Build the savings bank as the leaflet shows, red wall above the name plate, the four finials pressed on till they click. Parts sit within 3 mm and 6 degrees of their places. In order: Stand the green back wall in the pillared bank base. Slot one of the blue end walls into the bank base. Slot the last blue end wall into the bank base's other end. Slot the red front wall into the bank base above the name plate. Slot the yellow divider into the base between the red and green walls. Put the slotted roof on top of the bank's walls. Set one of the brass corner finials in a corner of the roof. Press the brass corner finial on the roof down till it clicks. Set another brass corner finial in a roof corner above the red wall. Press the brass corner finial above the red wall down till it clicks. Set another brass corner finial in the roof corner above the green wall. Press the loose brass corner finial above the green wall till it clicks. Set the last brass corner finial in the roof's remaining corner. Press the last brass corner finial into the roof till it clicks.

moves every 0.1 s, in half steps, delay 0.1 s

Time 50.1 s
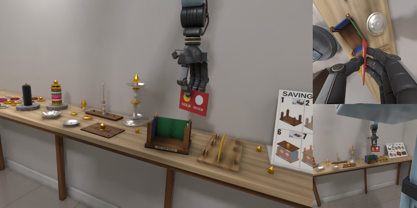C513 R534531445507600506576491565000t500487676i530509677m500509678r470509678e499367382

R453496481499466502500
R453498481499464502500
R453500481499464502500
R453500481500464500500
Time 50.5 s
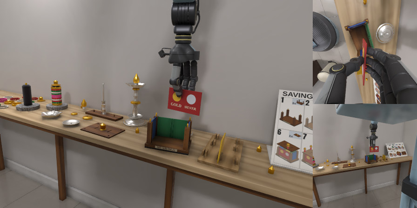C513 R524530441505600507556491583000t500487676i530509677m500509678r470509678e499363379

R453502481500464500500
R454508482499466502500
R465518484499472502500
R476526489500478500500
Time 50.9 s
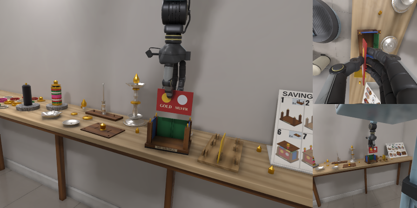C513 R514531437503600508532491594000t500487676i530509677m500509678r470509678e498361377

R486526496500488500500
R494518498
R500508500
hold
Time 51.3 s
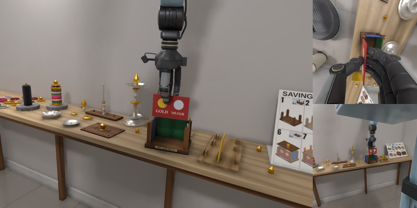C513 R511536436502600508525491596000t500487676i530509677m500509678r470509678e498363379

R500500500
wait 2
R497508501502500501500
R496518502503502499500
R497526501503502499500
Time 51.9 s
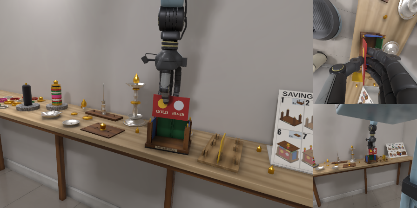C513 R511537436502600509525491596000t500487676i530509677m500509678r470509678e499364379

R496526502
R500524500
R501520498
R498522499t500517492i500492496m500489495r500489495
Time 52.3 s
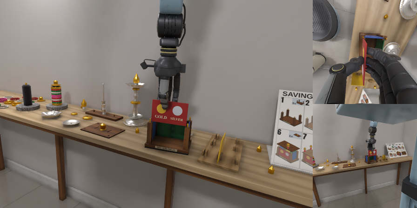C513 R511543436502599510526490596000t500487676i530509677m500509678r470509678e499369384

R499526502
R499540502
R500552500
R500558500
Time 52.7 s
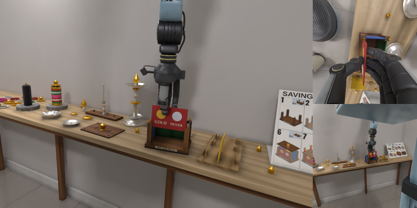C513 R511549436502599510526490596000t500487676i530509677m500509678r470509678e499373387

R498556499
R500550500
R500540500
R500530500
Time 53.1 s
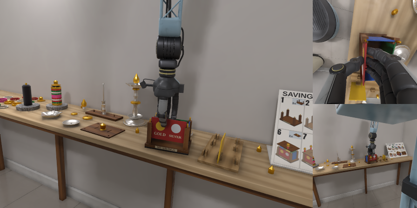C513 R511561436502599510526490596000t500487676i530509677m500509678r470509678e500383393

R500520500
hold
hold
Rt500513495i500494498m500492497r500492497
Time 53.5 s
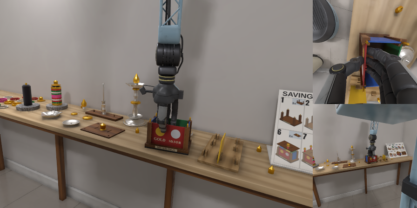C513 R511566436502599510526490596000t500487676i530509677m500509678r470509678e500386396

R500498500t500504498i500498499m500497499r500497499
Rt500499500i500501500m500501500r500501500
hold
Ri500501500m500501500r500501500
Rt500499500i500501500m500501500r500501500
Rt500497500i500503500m500503500r500503500
Rt500494500i500505500m500507500r500507500
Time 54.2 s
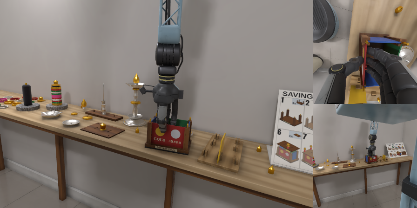C513 R511566436502599510526490596002t500485676i530511678m500511678r470511678e500386396

Rr500507500
R500498500t500497500i500504501r500505500
R500488500r500502500
R500478500
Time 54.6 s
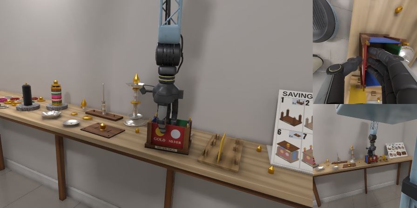C513 R511565436502599510526490596014t500480676i530516678m500517678r470518678e500385395

R498468499i500501500
R498466499
R500472500
R500484500
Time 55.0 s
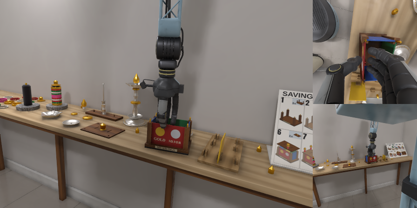C513 R511559436502599510526489596014t500480676i530517678m500518678r470518678e499381393

hold
hold
hold
Rt500495502i500509503m500506502r500509503
Rt500475507i500539506m500526506r500538506
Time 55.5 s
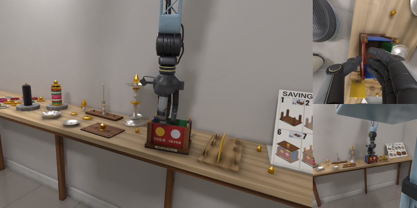C513 R511557436502599510526490596014t500480676i530517678m500518678r470518678e499379392

Rt500451506i500572499m500552505r500572499
Rt500439500i500593479m500562499r500593479
Rt500446494i500572474m500550494r500572475
Ri500540478
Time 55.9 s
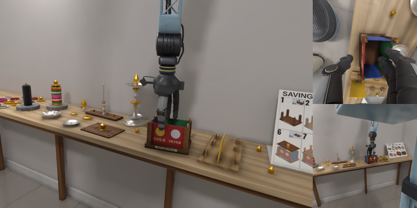C513 R511557436502599510526490596096t500442684i530582681m500562685r470582681e499379392

Rt500481494i500516488m500512496r500514490
Rt500492497i500507494r500505495
Rt500498498i500504497m500501499r500504496
R495496490499508502500t500503499m500496499r500503497
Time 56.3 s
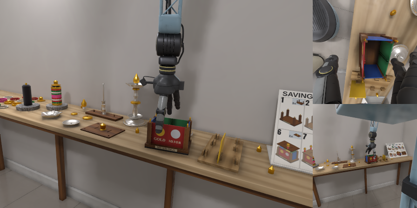C513 R511557436502599510526490596152t500408677i530623658m500590678r470621660e499379392

R489490476501516503500t500507500m500493500
R484486466502522504500t500509500m500491500
R481486459503526507500t500510500m500490500
R481484459503528507500t500510500m500489500
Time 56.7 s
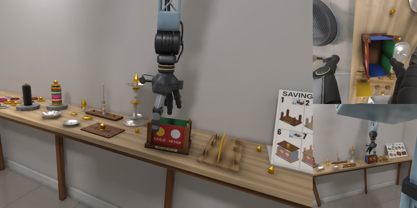C513 R509556432502599511536490593145t500414676i530625657m500583678r470624657e498376391

R484484459503530507500t500508500m500489500
R487484458504530505500t500507500m500489500
R494482458504528505500t500506499m500489500
R506484461503528507500t500506499m500489500
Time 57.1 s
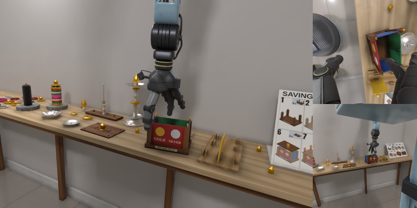C513 R506552423500599513556489582122t500425677i530625657m500570678r470624657e498371387

R520486465503528507500t500507499m500489500
R533488476504528505500t500508500m500489500
R539490485504530505500t500509500m500488500
R544494491504530505500t500509500m500488500
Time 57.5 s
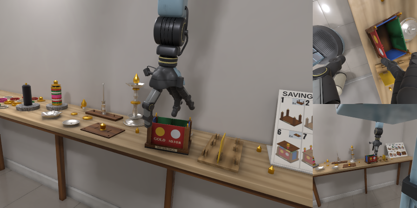C513 R509549416499599516573489568102t500432676i530625657m500557678r470624657e503368378

R547496495505528503500t500509500m500488500
R546496499505528503500t500509500m500488500
R547496502505528503500t500509500m500488500
R547498502506528502500t500509500m500488500
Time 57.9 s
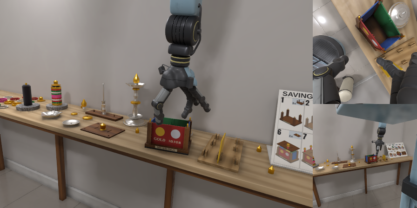C513 R519548415500598520586490549078t500441676i530625657m500543678r470624657e510368370

R547498505506530502500t500509500m500488500
R546498506506530502500t500510500m500488500
R544498505507528500500t500511500m500488500
R546500506507528500500t500512500m500489500
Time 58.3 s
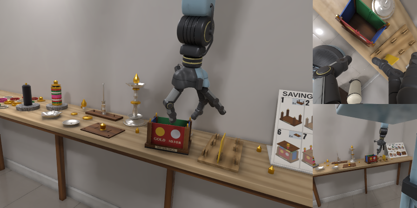C513 R529547415503597523595490529055t500451676i530625657m500529678r470624657e514370365

R546500506506528502500t500512500m500494500
R544500505506530502500t500512500m500496500
R544500505507530500500t500513500
R544502505507528497500t500513500
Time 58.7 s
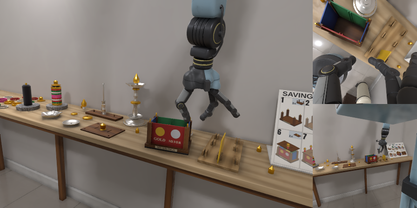C513 R540547417508596527599490506033t500464676i530625657m500520678r470624657e517372362

R546502506507528497500t500513500
R545502508506528499500t500503499i500499501m500494498r500499501
R544504505506530499500t500501500i500500499m500499500r500501500
R544506505507530497500t500503500i500500499
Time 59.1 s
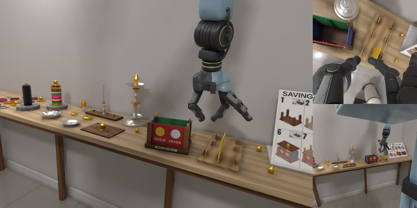C513 R550548418514595529598490484018t500477676i530625657m500518678r470624657e519374362

R543510507507528497500t500507498i500499501m500494498r500499501
R541512507507526497500t500501500i500501499m500502500r500499501
R537514505505526496500t500502500r500501499e494518527
R528520504504522498500e495522530
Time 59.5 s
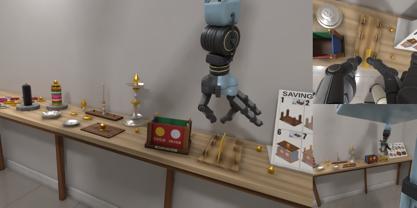C513 R561550420522593529592490461012t500480675i530624657m500515677r470623659e519379366

R518524505502516497500e499524523
R512520500e501520517
R503516499501502498500e501514510
R497510501e502508504
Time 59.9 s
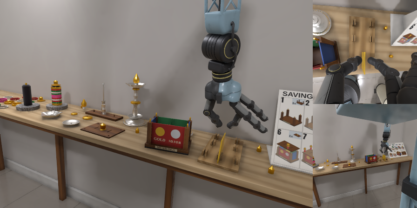C513 R565554420526592528587490452015t500480676i530625657m500518678r470623658e519382369

Re501504503
hold
hold
R502512497
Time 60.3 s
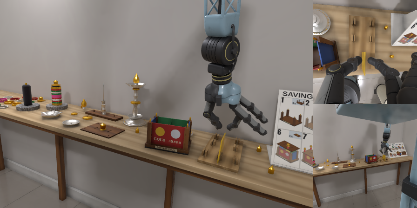C513 R564556420527592529587490452015t500480676i530625656m500518678r470623658e520383370

R505528496
R504540498
R500544500
R498536499
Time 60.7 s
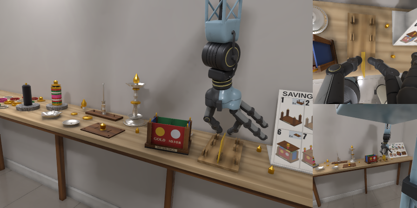C513 R565561420526592528587490452015t500480676i530625656m500518678r470623658e522388370

R498526499
hold
hold
hold
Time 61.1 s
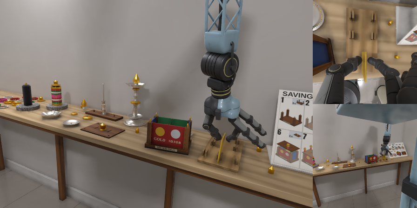C513 R565567420526592529587490452015t500480676i530625656m500518678r470623658e524393371

R498500499
Rt500502500m500499500
R500500500t500505500m500496500
hold
Rt500505500m500496500
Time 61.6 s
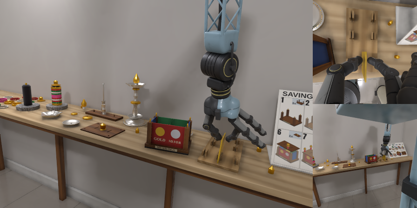C513 R565567420527592529587490452011t500482676i530625656m500516678r470623658e524393371

Rt500505500m500495500
Rt500505500
Rt500505500m500495500
Rt500501500m500499500
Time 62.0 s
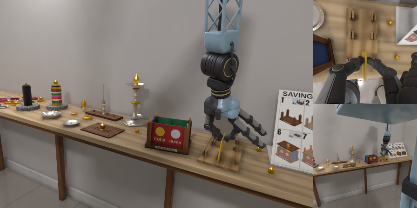C513 R565567420527592529587490452001t500487676i530625656m500512678r470623658e524393371

Rt500503498i500498502m500494497r500500499
Rt500505497i500496504m500490495r500496503
R500498500t500507496i500493506m500488494r500492506
R500486500i500492506m500490496r500492506
R500468500t500507497i500492506m500489496r500495504
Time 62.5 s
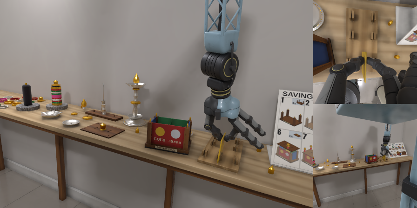C513 R565567420527592529587490452000t500488675i530621660m500511677r470616665e524393371

R497452501i500492506r500498501
R492438505500498500500i500492505
R477428514500496500500i500492505r500499500
R460420524499494502500i500492505r500496503
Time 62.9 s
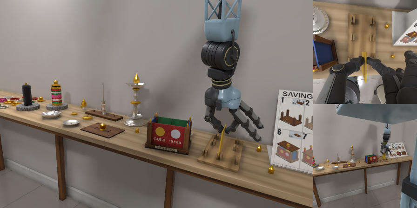C513 R564557420527592529587490452000t500488675i530612667m500510678r470608670e521385369

R444424535499492502500i500492505r500493504
R435432541500492500500i500492504r500494503
R428440544500492500500i500491504r500499500
R426446547500492500500i500492504r500498501
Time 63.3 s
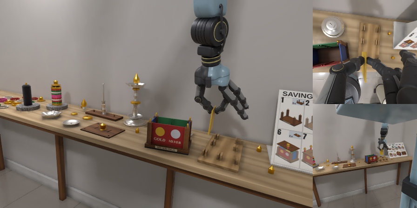C513 R553541427525592530590490457000t500488675i530602672m500510678r470602673e510370372

R423452548499492502500r500496502
R422456550499492502500
R418462552500490500500
R418472552500490500500r500497501
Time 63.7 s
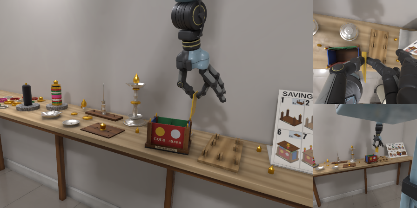C513 R536530437523592532592490462000t500488675i530595676m500510678r470599674e496359378

R427496546498492499500
R442518538500494500500r500497501
R464534522500496500500
R487538508500496500500
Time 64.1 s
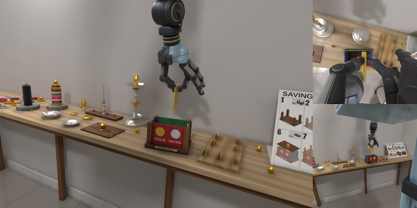C513 R520528447521592533594490468000t500488675i530594676m500510678r470596676e484358386

R497530501
R500520500
hold
hold
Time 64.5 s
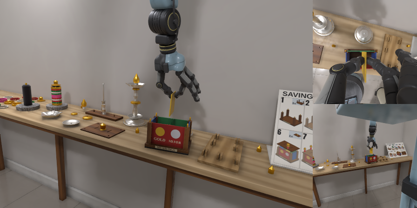C513 R519535449521592533595490470000t500488675i530594676m500510678r470595676e486363390

hold
hold
hold
R496510502498500496500
R495520504496500495500
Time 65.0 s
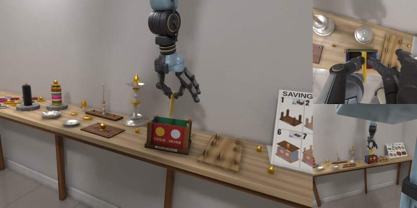C513 R519535448521592533595489470000t500488675i530594676m500510678r470595676e485363391

R495526504
R497528501
R501524498499500497500
R500520500
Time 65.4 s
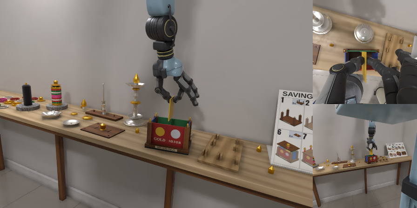C513 R518540449523592531594487470000t500488675i530594676m500510678r470595676e484367395

R497522501
R500526500
R503538499
R498552499
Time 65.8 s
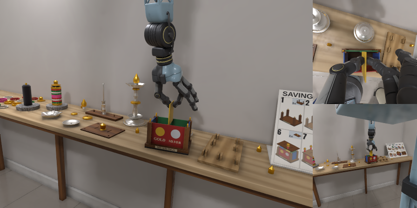C513 R518545449524592531594486470000t500488675i530594676m500510678r470595676e484371398

R498558499
R500558500
R500552500
R499542502
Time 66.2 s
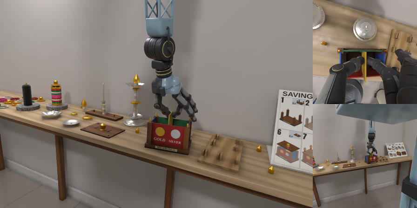C513 R518558449524592531594486470000t500488675i530594676m500510678r470595676e489382402

R498530499
R498520499
R500508500
hold
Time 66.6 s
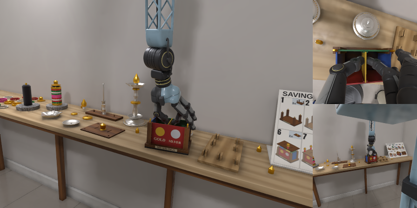C513 R518565449524592531594486470000t500488675i530594676m500510678r470595676e491388404

hold
Rt500505498m500492497
R500498500t500502499m500497499
Rt500499500m500501500
hold
Rt500499500m500501500
Rt500499500
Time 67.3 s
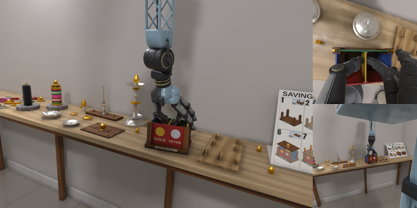C513 R518565449524592531594486470002t500486676i530594676m500512678r470595676e491388404

Rt500497500m500503500
Rt500495500i500510495m500505500r500510495
Rt500495500i500519489r500519489
Ri500522487r500520488
R500496500i500519487m500501500r500518488
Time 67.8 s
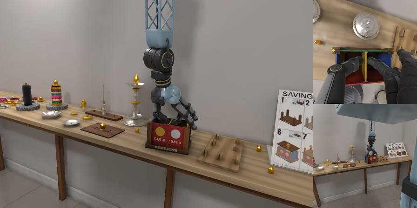C513 R518565449524592531594486470010t500483676i530602673m500516678r470603672e491388404

R500484500t500496500i500513490m500504500r500512491
R500468500t500493500i500508493m500507500r500508493
R497452501t500490500i500505496m500510500r500505496
R492442502502500501500t500488500i500503498m500511500e478448486
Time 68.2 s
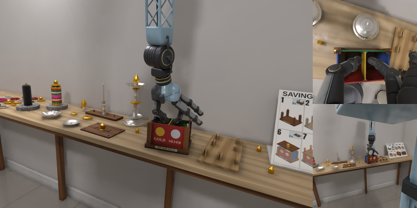C513 R518561449524592531594486470018t500479676i530621659m500520678r470621660e490385403

R472434510m500509500e464442489
R445436519503498502500e450442496
R422458528504498501500t500497500e441462514
R407484532504498501500
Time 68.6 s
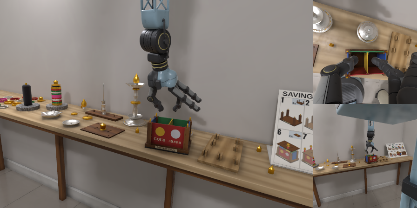C513 R512548451523592533595487470039t500468676i530625657m500531678r470624657e483373400

R400506535504498501500
R402516536504498501500
R402524534504498501500
R404528533506498502500
